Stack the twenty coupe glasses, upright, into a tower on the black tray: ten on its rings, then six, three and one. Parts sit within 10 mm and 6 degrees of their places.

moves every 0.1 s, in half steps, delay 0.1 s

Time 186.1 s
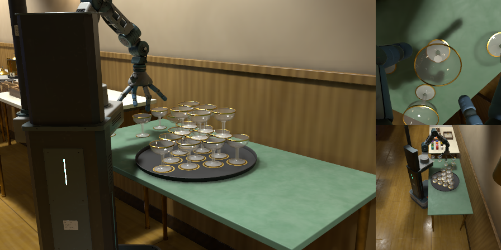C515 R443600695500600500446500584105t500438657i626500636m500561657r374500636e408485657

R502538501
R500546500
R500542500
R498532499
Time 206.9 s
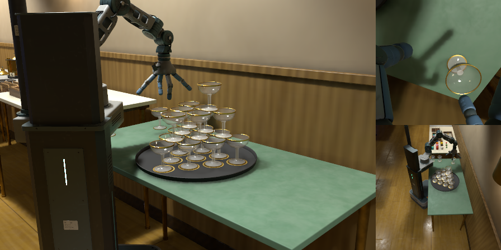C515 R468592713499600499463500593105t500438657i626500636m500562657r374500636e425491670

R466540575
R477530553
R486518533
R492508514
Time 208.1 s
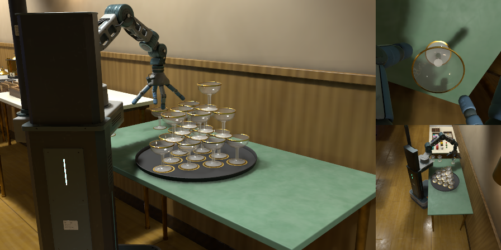C515 R461608728500600500464500593105t500438657i626500636m500562657r374500636e427502681

R500520500
R500510500
hold
hold
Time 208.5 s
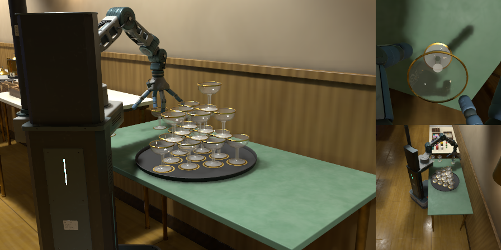C515 R461612728500600500464500593105t500438657i626500636m500562657r374500636e428503682

hold
Rt500511500m500492500
hold
Rt500508500m500492500
Rm500493500
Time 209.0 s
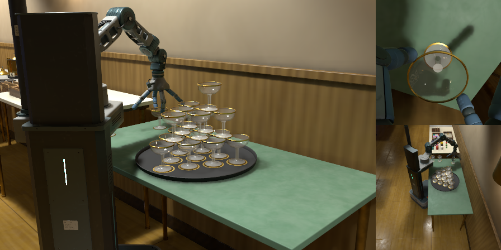C515 R461612728500600500464500593088t500448658i626500636m500555657r374500636e428503682

Rt500502500m500494500
Rt500503500m500494500
Rt500504499m500493499
Rm500492499
Rt500505499
hold
Rm500492499
hold
R500498500
R501488498
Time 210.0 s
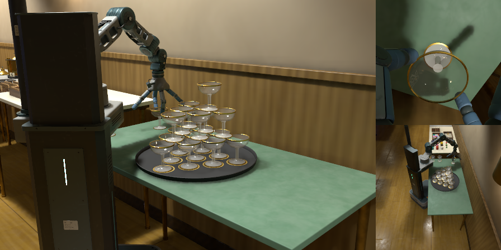C515 R461612728500600500464500593084t500448657i626500636m500551658r374500636e428503682

R502474496e491490490
R505454489e487478479
R508436477e487466470
R518424453500504500500
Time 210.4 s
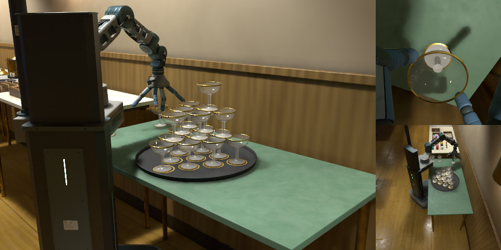C515 R462605727500600500464500593084t500448657i626500636m500551658r374500636e425498677

R526422433500506500500
R529424421500510500500
R532428416497512501500
R532432414497514501500
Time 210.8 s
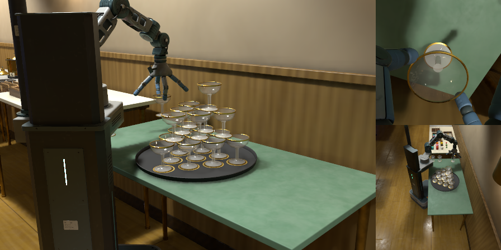C515 R467589712500600501469499595084t500448657i626500636m500551658r374500636e423487665

R533434412500516500500
R534436410500516500500
R536436411497516501500
R536436411497516501500
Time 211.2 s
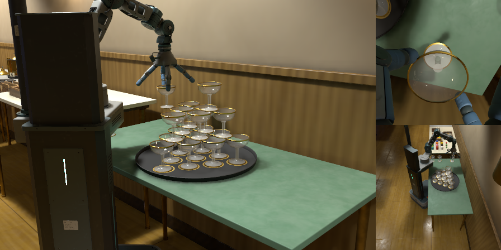C515 R474575694500600501480499598084t500448657i626500636m500551658r374500636e420480654

R536438411497516501500
R535438408499518502500
R535440408499518502500
R537442407498516499500
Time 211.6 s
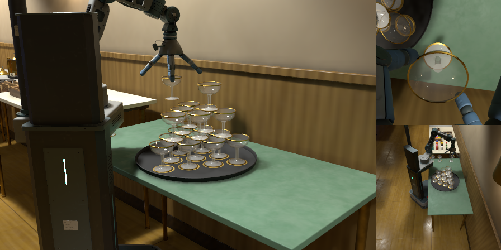C515 R482562675500600501492499600084t500448657i626500636m500551658r374500636e418476645

R537444407498516499500
R535444408500516500500
R536446406499518502500
R538446405497518501500
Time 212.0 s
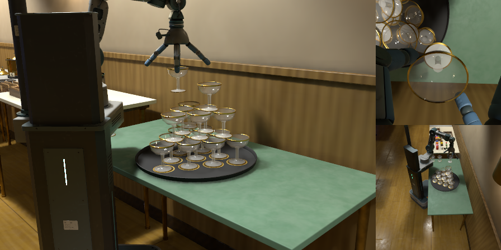C515 R489550655500600501504499600084t500448657i626500636m500551658r374500636e419474641

R538448405498518499500
R537452409500516500500
R533456412500512500500
R530464426499508502500
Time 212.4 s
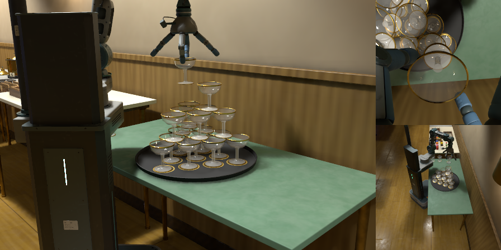C515 R497539635500600501516499599084t500448657i626500636m500551658r374500636e425474637

R522470442
R515480461498502499500
R508488475
R504494491
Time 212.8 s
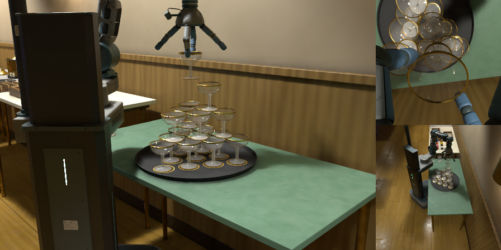C515 R501534624500600500519500598084t500448657i626500636m500551658r374500636e430474635

hold
hold
hold
hold
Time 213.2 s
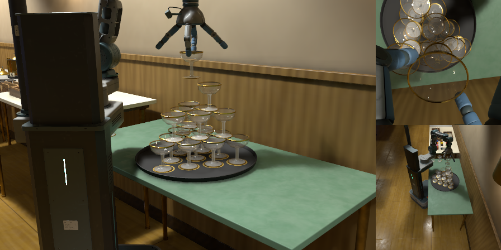C515 R501533623500600500519500598084t500448657i626500636m500551658r374500636e430474635

R499514502
R499528502
R499540502
R499550502
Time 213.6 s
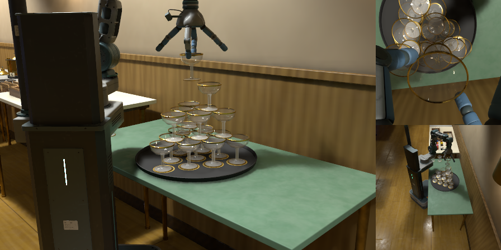C515 R501537624500600500519500598084t500448657i626500636m500551658r374500636e430474635

R500572500
R500590500e506514496
R498580499
R497558501
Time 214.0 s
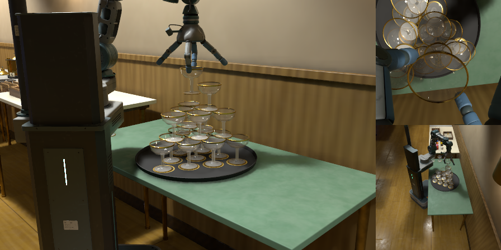C515 R501554624500600500519500598084t500448657i626500636m500551658r374500636e431476635

R500536500
R500522500
R500510500
R500506500
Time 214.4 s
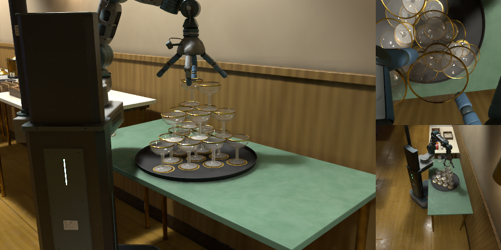C515 R501561624500600500519500598084t500448657i626500636m500551658r374500636e432477635

hold
R500502500
hold
hold
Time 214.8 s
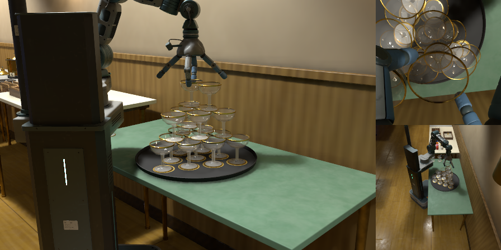C515 R501562624500600500519500598084t500448657i626500636m500551658r374500636e432477635

Rt500489500m500508500
Rt500487500
Rt500487500m500508500
Rt500494500m500508500
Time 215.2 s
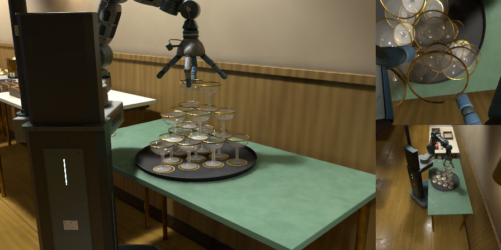C515 R501562624500600500519500598100t500438657i626500636m500557658r374500636e432477635

Rt500501500m500505500
Rm500503500
Rt500503500
hold
hold
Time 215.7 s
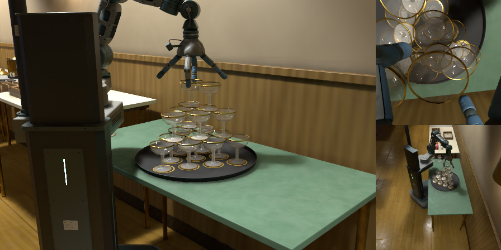C515 R501562624500600500519500598106t500437657i626500636m500562658r374500636e432477635

R500488500
R497472501
R488456508
R475450518
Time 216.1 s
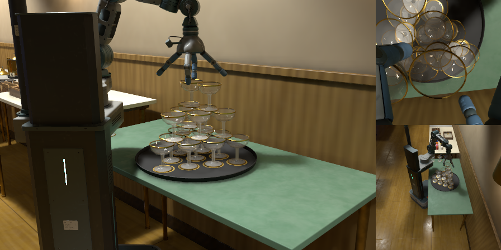C515 R500556624500600500519500598106t500438657i626500636m500562658r374500636e430476635

R451468538
R430492553
R417512562
R413522565502498501500
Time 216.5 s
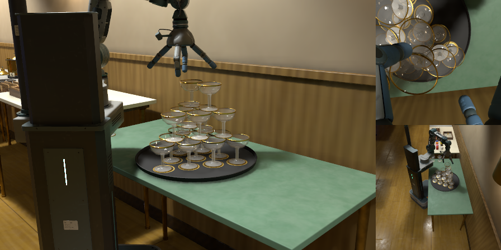C515 R487553634501600500519500598106t500438657i626500636m500562658r374500636e416473638

R415530566
R413534565499498502500
R414538563499496502500
R417542562
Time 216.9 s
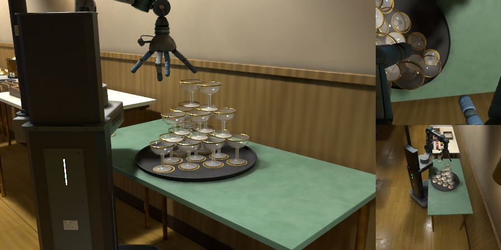C515 R469561648500600500517500599106t500438657i626500636m500562658r374500636e401472637

R419544561
R419544563502498501500
R417544562
R418544561500498500500
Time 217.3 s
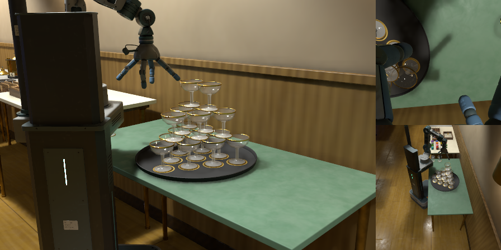C515 R452570661500600500516500599106t500438657i626500636m500562658r374500636e393472635

R419546561500498500500
R419546563502496501500
R419546563
R419546561
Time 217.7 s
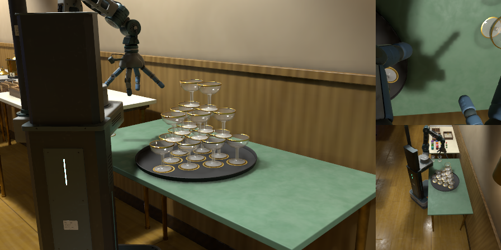C515 R434580675500600500515500599106t500438657i626500636m500562658r374500636e390473636

R419546561502498501500
R419548561
R419548561500498500500
R422548560500496500500
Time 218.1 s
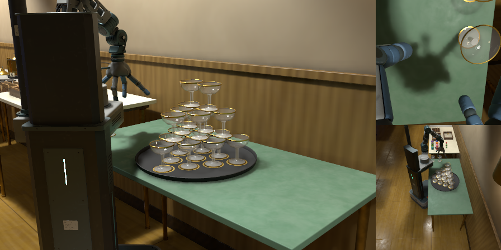C515 R417590688500600500514500599106t500438657i626500636m500562658r374500636e390475644

R426548556
R435544551e484526543
R452532536
R471518522
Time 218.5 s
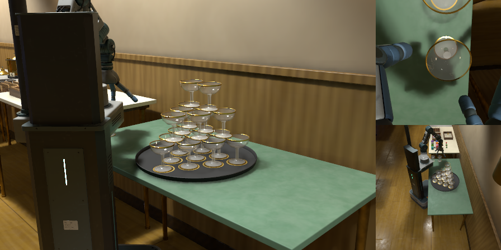C515 R403599698501600499512501599106t500438657i626500636m500562658r374500636e387480653

R488508512
hold
hold
hold
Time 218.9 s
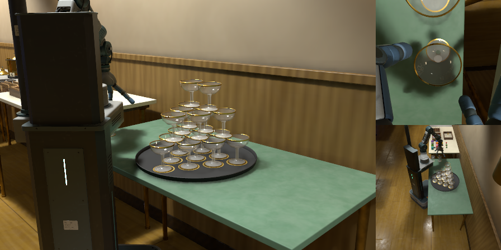C515 R402600699500600500512500599106t500438657i626500636m500562658r374500636e386481655

hold
hold
R501518498
R500538500
R500546500
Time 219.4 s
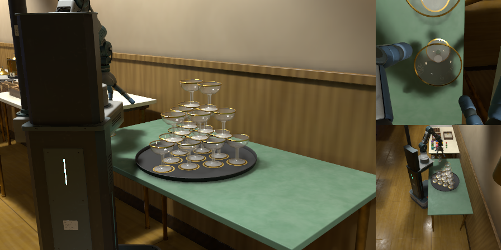C515 R402603699500600500512500599106t500438657i626500636m500562658r374500636e387482657

R500542500
R500532500
R500520500
R500508500
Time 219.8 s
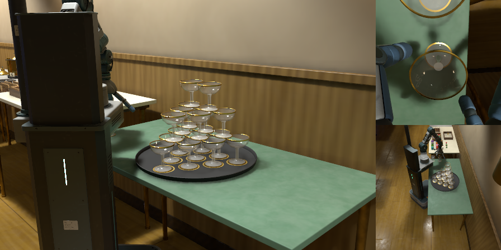C515 R402611699500600500512500599106t500438657i626500636m500562658r374500636e389486662

hold
hold
Rt500511500m500492500
hold
Rm500492500
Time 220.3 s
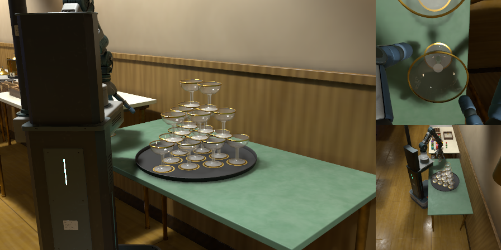C515 R402611699500600500512500599096t500444657i626500636m500559658r374500636e389486662

Rm500493500
Rm500493500
Rm500494500
Rm500494500
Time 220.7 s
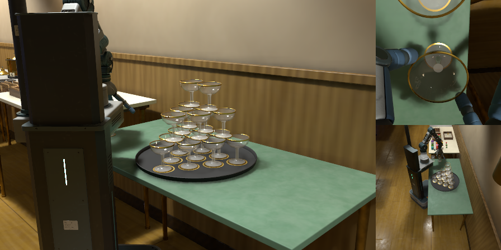C515 R402611699500600500512500599083t500448657i626500636m500550658r374500636e389486662

Rt500501500m500492499
Rt500502500m500492499
Rt500503500m500492499
Rt500504500
Rt500506500
Rt500507499
R503490499
R503478497
R508456491
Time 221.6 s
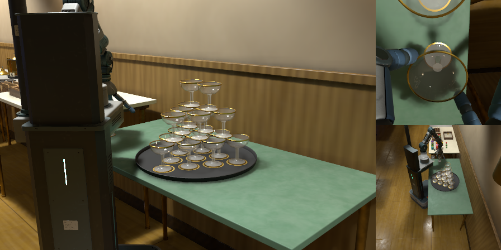C515 R402610699500600500512500599082t500449658i626500636m500549658r374500636e389484661

R517436481
R537426464502498501500
R554428445500494500500
R563432433499490502500
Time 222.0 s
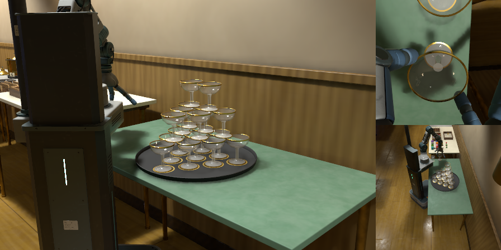C515 R407597693500600501511499599082t500449658i626500636m500549658r374500636e388477647

R564436432497486501500
R565438430498484499500
R567440431498482499500
R567440429498482499500
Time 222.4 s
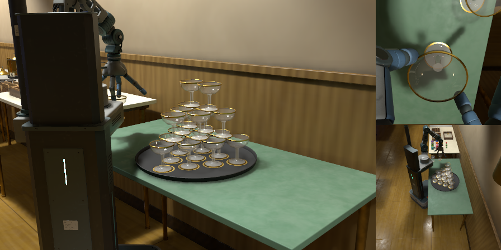C515 R421584679500600501501499600082t500449658i626500636m500549658r374500636e385472633

R569440430498482499500
R567440429498482499500
R567438431498480499500
R567438431497480501500
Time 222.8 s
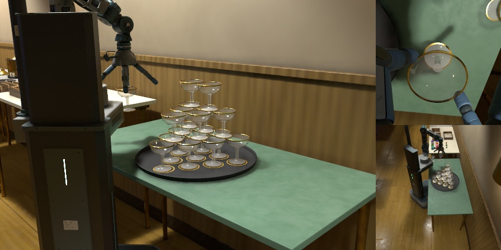C515 R435571664500600501487499599082t500449658i626500636m500549658r374500636e380472629

R569438430497482501500
R569438430498482499500
R569438430498482499500e525498517
R569438430498482499500
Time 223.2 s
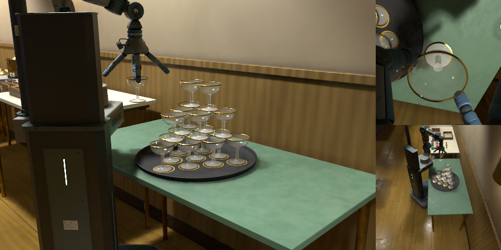C515 R449558649500600501473499596082t500449658i626500636m500549658r374500636e382472633

R569440430498482499500
R569440430498482499500
R568440431500482500500
R567440429500482500500
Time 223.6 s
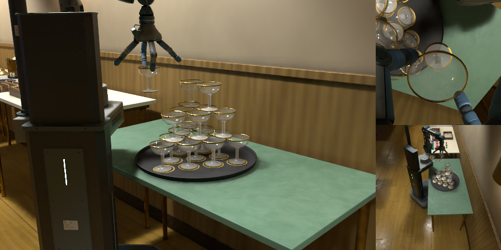C515 R463545634500600501460499592082t500449658i626500636m500549658r374500636e393472636

R567442429498482499500
R570448428498480499500
R571456426500480500500
R572474424500484500500
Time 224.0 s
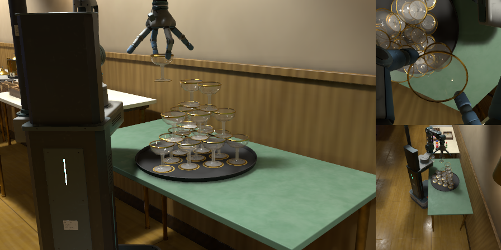C515 R477533619500600500448499585082t500449658i626500636m500549658r374500636e410472636

R571492426500486500500
R559504438499490497500
R547512451
R529510469
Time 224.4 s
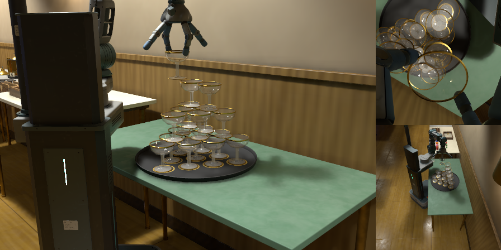C515 R491532604500600501440499580082t500449658i626500636m500549658r374500636e426474631

R517508481500500500500
R508502491
R503500497
hold
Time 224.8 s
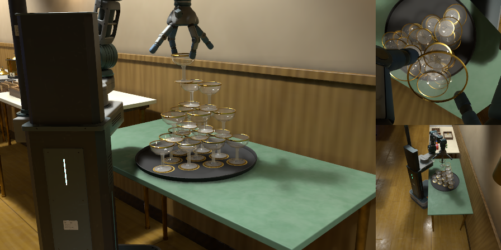C515 R494534601499600501440499580082t500449658i626500636m500549658r374500636e429475629

hold
hold
R499512502
R499528502
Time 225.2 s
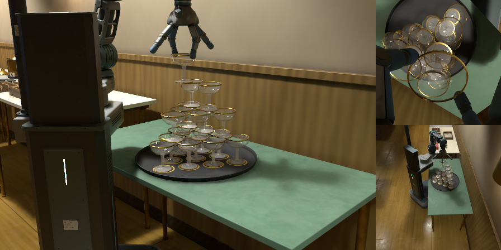C515 R494534601500600501440499580082t500449658i626500636m500549658r374500636e429475630

R497540501498500499500
R500548500
R500570500
R500590500
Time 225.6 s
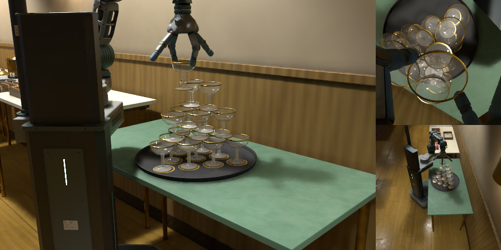C515 R494543601500600500440500580082t500449658i626500636m500549658r374500636e428476629

R499580502
R499558502
R500536500
R500522500
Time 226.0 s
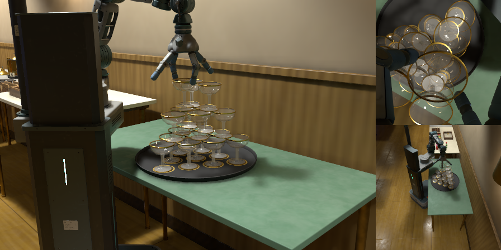C515 R494559601500600500440500580082t500449658i626500636m500549658r374500636e430478628

R500512500
R500506500
hold
R500502500
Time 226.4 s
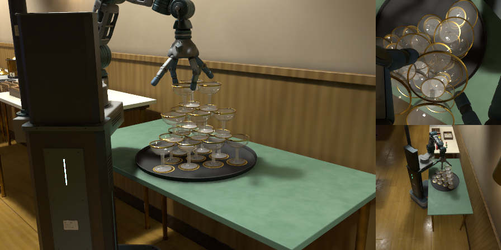C515 R494561601500600500440500580081t500449657i626500636m500549658r374500636e430478628

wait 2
Rt500487500m500508500
hold
Rt500487500m500508500
Rt500495500m500508500
Rt500501500
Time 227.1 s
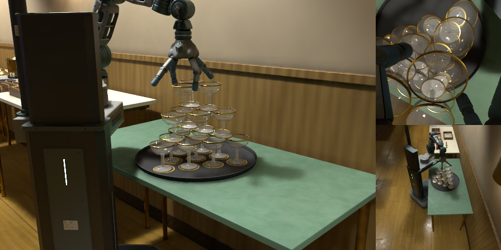C515 R494561601500600500440500580102t500436658i626500636m500557658r374500636e430478628

Rm500504499
hold
Rt500501500
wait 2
R500488500
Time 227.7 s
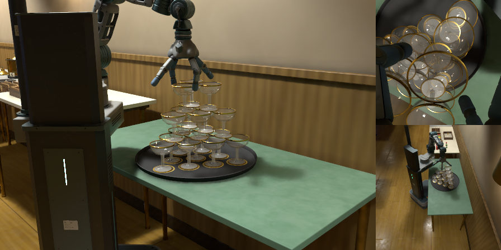C515 R494561601500600500440500580105t500437658i626500636m500562657r374500636e430478628

R497474503
R493458512
R483450525
R466462549
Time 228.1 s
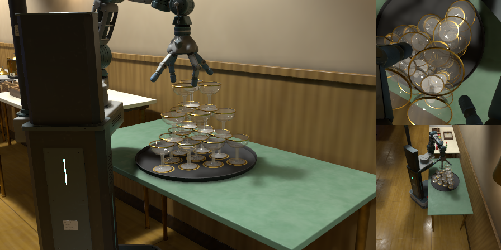C515 R493555603500600500440500580105t500437658i626500636m500562657r374500636e426476630

R449482569
R437496582
R432504582
R431514579502500501500
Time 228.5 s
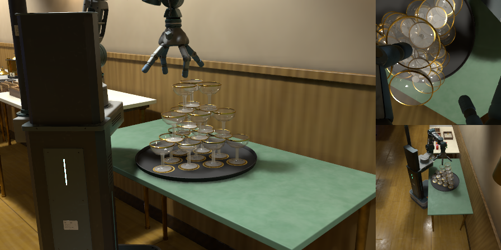C515 R482552617500600499440501580105t500437658i626500636m500562657r374500636e411473635

R429526579
R427534573
R426538571
R425540568
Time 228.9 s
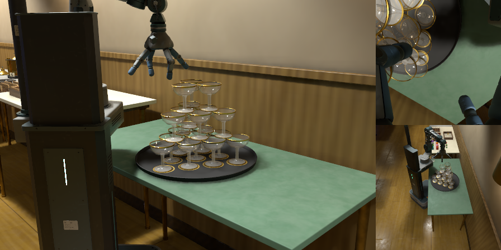C515 R467557633500600500440500580105t500437658i626500636m500562657r374500636e396472635

R424542566
R421542562
R420542559
R417542556
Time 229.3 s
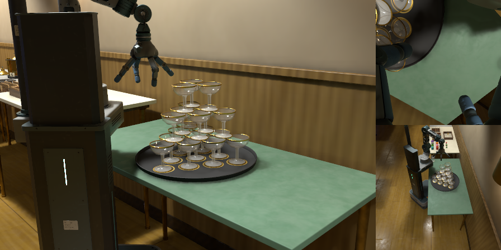C515 R451566647500600500440500580105t500437658i626500636m500562657r374500636e385472631

R416540553
R415540551
R414542548
R411542547
